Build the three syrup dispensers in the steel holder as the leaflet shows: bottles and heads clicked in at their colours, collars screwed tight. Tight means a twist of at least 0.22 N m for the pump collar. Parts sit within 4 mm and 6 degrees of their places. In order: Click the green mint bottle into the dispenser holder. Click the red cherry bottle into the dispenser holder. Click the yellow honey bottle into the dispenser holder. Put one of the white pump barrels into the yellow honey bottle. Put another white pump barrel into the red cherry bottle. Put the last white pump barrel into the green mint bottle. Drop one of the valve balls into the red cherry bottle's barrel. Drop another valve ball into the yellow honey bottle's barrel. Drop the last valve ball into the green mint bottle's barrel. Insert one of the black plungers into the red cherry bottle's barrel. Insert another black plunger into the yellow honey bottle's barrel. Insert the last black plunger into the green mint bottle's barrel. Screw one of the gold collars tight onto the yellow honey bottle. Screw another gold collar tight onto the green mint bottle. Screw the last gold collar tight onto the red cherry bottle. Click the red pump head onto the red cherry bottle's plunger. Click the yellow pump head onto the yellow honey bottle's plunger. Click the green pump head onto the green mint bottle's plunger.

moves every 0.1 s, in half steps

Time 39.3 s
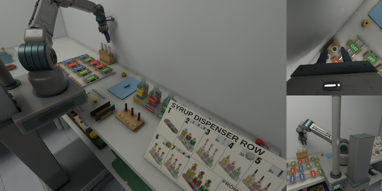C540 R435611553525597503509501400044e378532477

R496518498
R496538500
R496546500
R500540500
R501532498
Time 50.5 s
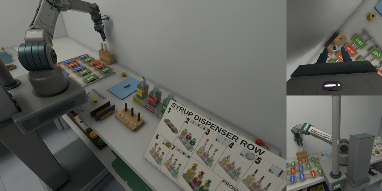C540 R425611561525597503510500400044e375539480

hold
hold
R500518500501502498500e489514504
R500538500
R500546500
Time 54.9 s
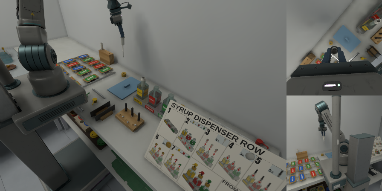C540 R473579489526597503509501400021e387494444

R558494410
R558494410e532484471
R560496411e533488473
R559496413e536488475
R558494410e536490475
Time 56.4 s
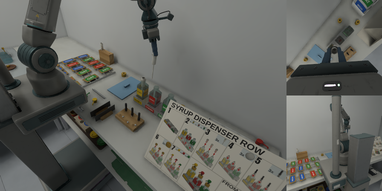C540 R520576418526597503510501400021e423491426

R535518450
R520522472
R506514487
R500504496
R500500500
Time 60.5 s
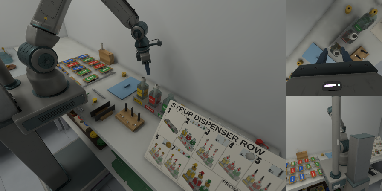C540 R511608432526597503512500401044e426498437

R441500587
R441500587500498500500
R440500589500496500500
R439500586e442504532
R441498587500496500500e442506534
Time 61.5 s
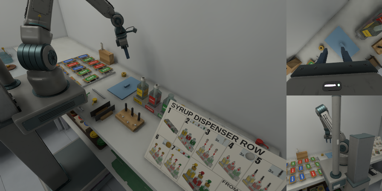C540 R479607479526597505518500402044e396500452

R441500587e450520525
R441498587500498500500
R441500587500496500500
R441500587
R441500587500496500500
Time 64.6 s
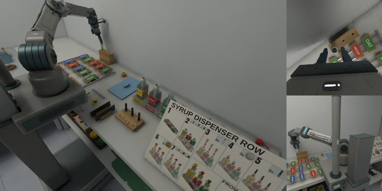C540 R415621570524597509530501405044e373548483

R500522500
R500512500
R501508498
hold
hold
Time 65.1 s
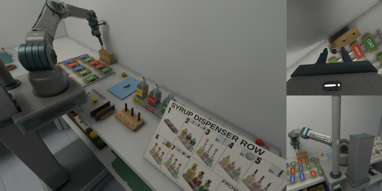C540 R415623570524597509530501405044e373549483

R500498500500500500460
R500498500500500500460
R502500501500500500477
hold
hold
hold
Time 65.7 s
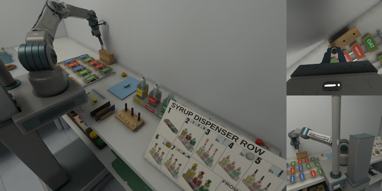C540 R415623570524597509530501405021e373549483

R501472498
R501442498
R498412499
R500400500e507468490
R503394499
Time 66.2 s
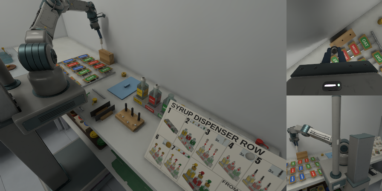C540 R415607570524597509530501405021e374542481

R503402495
R522428468
R544460441
R555478422
R561484414
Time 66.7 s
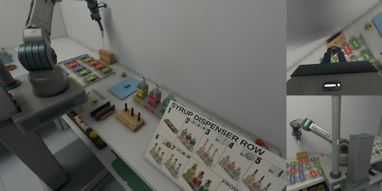C540 R423590560524597509530502405021e373527474

R565488411e489442459
R565488411
R564488413
R564488413
R566488412
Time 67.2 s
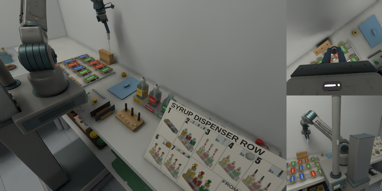C540 R440587536524597509530501405021e373512463

R566486414
R564486413e518462467
R564488413
R564488413
R565488411
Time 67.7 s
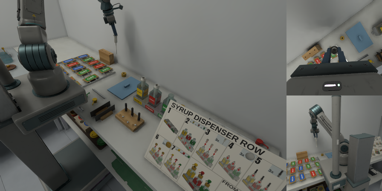C540 R458584513524597509530501405021e380501453

R565486411
R564486413
R564488413e533478469
R564488413e532480471
R564488413e534482470
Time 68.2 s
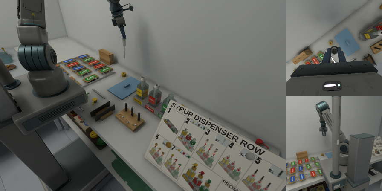C540 R475581489524597509530501405021e389493443

R564488413e537482469
R565488411e538486472
R566486412
R564488413
R564488413
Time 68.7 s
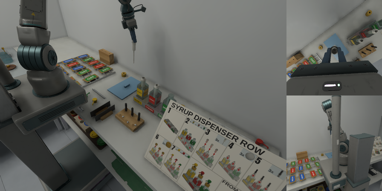C540 R493577465524597509530501405021e400490435

R564488413
R566486414
R566488414e545504490
R564488413e546508491
R564488413e550508488
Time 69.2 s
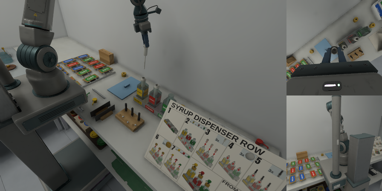C540 R510574442525597509530501405021e413490431

R564488413e554510488
R564488413e557514487
R564490413e561518485
R565492411e564520482
R565494411e568524479
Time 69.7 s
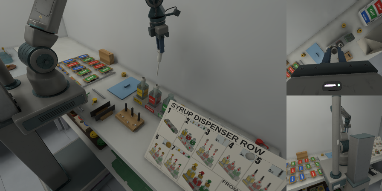C540 R528571418525597508530501405021e429494427

R564500413e569528476
R563508415e570532474
R557520423e567534472
R549530435e559534475
R531538457
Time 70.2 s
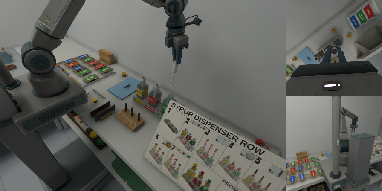C540 R544575397524597508530501405021e447503420

R515536478
R505522494
hold
hold
hold
hold
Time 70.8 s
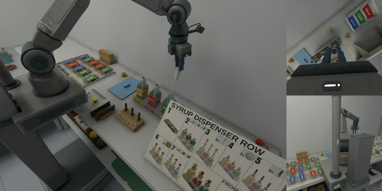C540 R546580394525597508530500405021e450505419

R495506497
R492514494
R493516497500498500500
R498520499
R500540500
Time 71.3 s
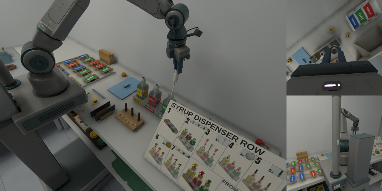C540 R545584394525596508531500405021e450505419

R500562500
R500572500
R500572500e523524509
R500562500
R498552499
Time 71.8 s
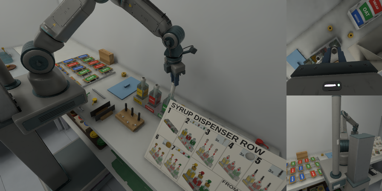C540 R545602394525597508531500405021e456510420

R498540499
R500534500
R500536500
R500536500
R500524500
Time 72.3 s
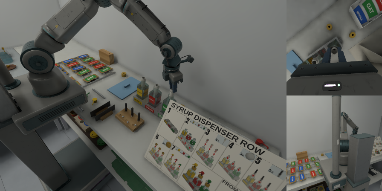C540 R545612393525597508531500405021e459514420

hold
hold
hold
hold
R500514500
R500528500
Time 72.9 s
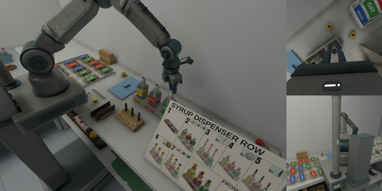C540 R545614394525597508531500405021e460515420

R500530500
R500520500500500500519
R500510500
hold
hold
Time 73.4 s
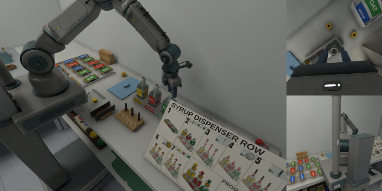C540 R545618393525597508531500405040e461517420

R497498501500502500500
R494486499500504500500
R487476496499510502500
R463486485498526504500e478486523
R437502474498544508500e474486532
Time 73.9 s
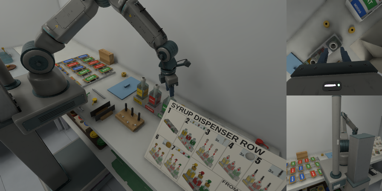C540 R539616391524597504517500401040e458514422

R416514471499556511500e472488535
R405520466501562512488e475490534
R402524464501566512500
R403526467501566512500
R404530469503566512500
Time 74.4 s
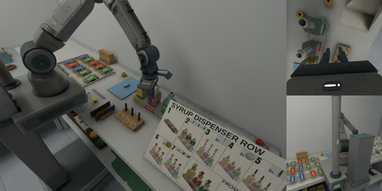C540 R514622382513599495459501409028e452512430

R405532468506566512500
R406538469508564511500
R410544470509564509500e513514502
R424550477507558508500
R442552483505548507500
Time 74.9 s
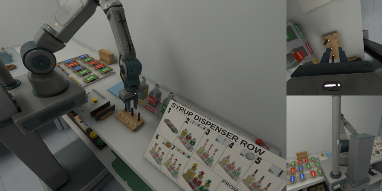C540 R491633375502600498416501446028e454514431

R463546489505536504500
R480538495504524502500
R492522498502514501500
hold
hold
hold
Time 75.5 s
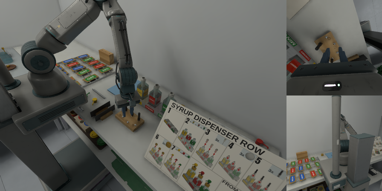C540 R487640374501600500408500460028e459519429

hold
R500518500
R500538500
R502550501502500501500
R502550501
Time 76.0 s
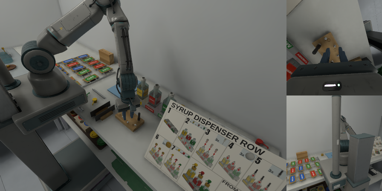C540 R487648374500600500408500460028e463523427

R500544500e525532494
R498536499e519528498
R500528500
R500520500
R500512500
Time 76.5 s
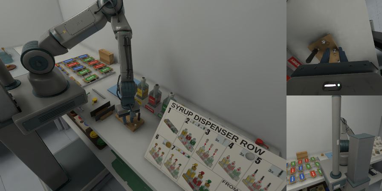C540 R487656374500600500408500460028e468529426

R500508500
hold
hold
R500498500500500500472
hold
hold
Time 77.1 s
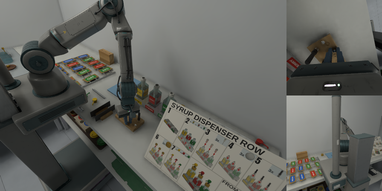C540 R487657374500600500408500460010e468530426

hold
hold
hold
R500480500
R501456503
R509432509
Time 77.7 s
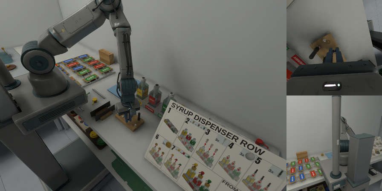C540 R488650374500600500408501460009e466526426

R516418517
R527414526e450458536
R535416532e452468539
R543422540e458476537
R549428546e462482533
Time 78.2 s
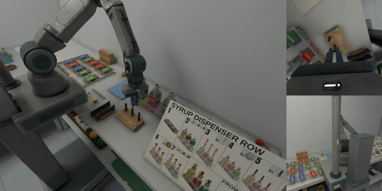C540 R496628383500600500408500460009e453516435

R554434550500498500500e468490529
R556438554e474494525
R558442554e483500523
R560444555e488506521
R564448557
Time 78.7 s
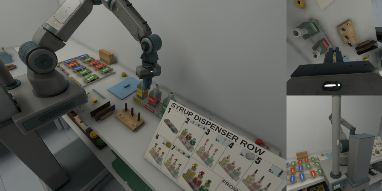C540 R512612397500600500409500459009e447515442

R563452559
R556464554
R550476548
R537496533
R522512519
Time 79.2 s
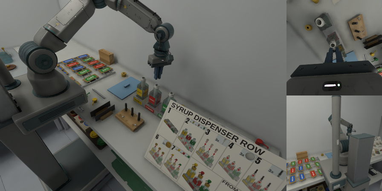C540 R525606410500600500409500459009e448519444

R508514506
hold
R500500500
hold
R500502500
R500516500
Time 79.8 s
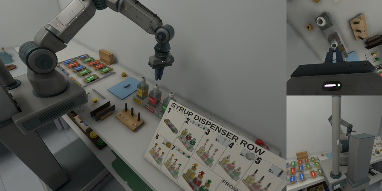C540 R525607410500600501409501459009e449520444

R502532501e511520510
R502538501
R502534501
R500524500
R500516500
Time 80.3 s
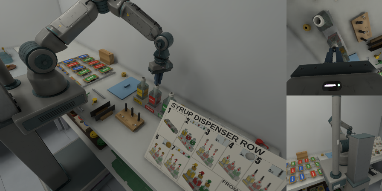C540 R526615410500600501409501459009e452524446

R500508500
hold
hold
hold
R499500502500500500514
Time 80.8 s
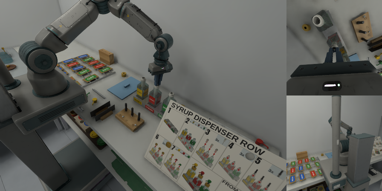C540 R526616410500600501409501459009e452525446

hold
hold
hold
R499496497
R497480496
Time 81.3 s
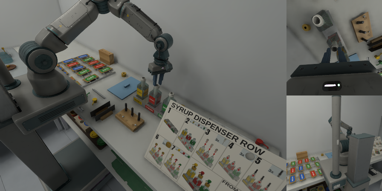C540 R526616410500600501409501459023e452524446

R487468494500498500500
R459482478500494500500
R430504460500492500500
R417526451500490500500e473468496
R413540450500490500505
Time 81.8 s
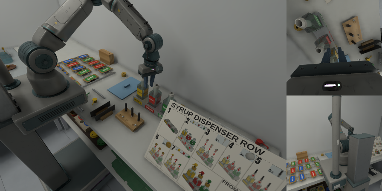C540 R511616401501600501412501453023e446516444

R414550452497490501500
R415552450499490502500
R415552450500490500500
R417552451500490500500e509488471
R425554457499492502500
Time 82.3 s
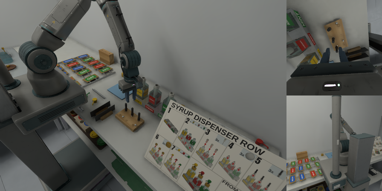C540 R488630388501600500416501445028e446511438

R437552465499492502500
R457546475500494500500
R474538485500496500500
R489522495
hold
